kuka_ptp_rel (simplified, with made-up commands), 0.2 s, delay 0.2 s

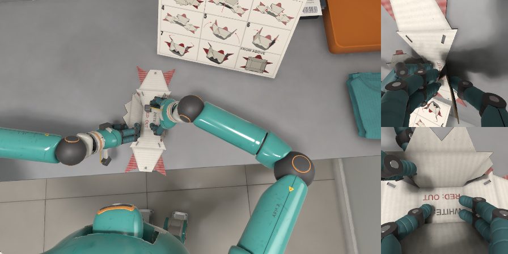R joints 70 47 -66 101 81 -55 61, 465 -10 841, 7 53 -84, 100 0 9, 40, tips 0 -28 145, 12 30 146, -12 29 145. L joints 78 60 -83 132 36 -55 7, 417 53 874, 45 -43 -78, 24 90 -36, 15, tips 0 16 146, 12 -16 147, -12 -15 146. Torso joints 466. Base. Camera 242 -149 1772, 21 2 -98, 8 -100 0

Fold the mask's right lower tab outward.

R: GRIP(42.9)
L: GRIP(12.9)
